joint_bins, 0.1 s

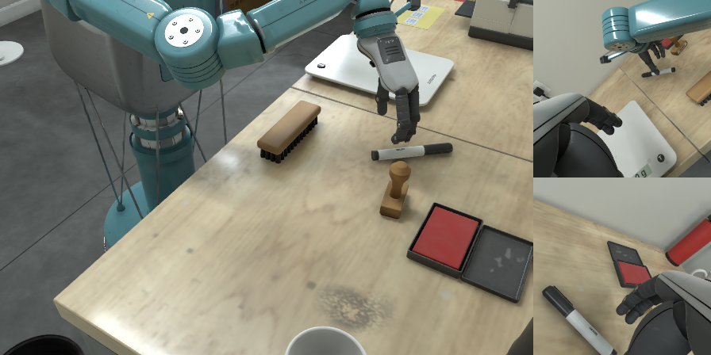R joints 90 11 -63 70 31 -106 87, 667 -124 67, 3 5 -100, 72 -69 -1, 61, tips 15 9 125, 21 85 126, 4 85 126. L joints 136 22 -79 129 94 -100 107, 369 42 217, 0 0 -100, -100 0 0, 96, tips 15 12 123, 21 -106 124, 4 -106 125. Torso joints 212. Camera 859 -797 536, -41 63 -66, 85 53 -1

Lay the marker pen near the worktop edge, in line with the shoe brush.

133 115 127 99 125 138 126 162 128 128 128 128 128 128 128 128 128 128 128 128 128 128 128 128 255 128 128 128 128 128 128 128 128 128 128
